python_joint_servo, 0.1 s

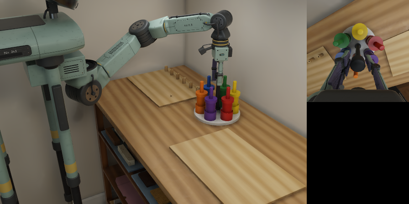R joints -23 116 83 77 -114 -101 -33, 751 -182 170, 0 0 -100, -42 -91 0, 42. Torso joints 611. Base. Camera -53 -1269 747, 37 81 -45, 90 -43 -3
arm.servo_j([-0.407, 2.021, 1.456, 1.342, -1.991, -1.771, -0.571])
arm.gripper.move(0.042)
torso.move(0.611)
base.move(0.000, 0.000, 0.000)

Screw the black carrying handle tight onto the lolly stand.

arm.servo_j([-0.407, 2.028, 1.461, 1.338, -1.999, -1.770, -1.082])
torso.move(0.610)
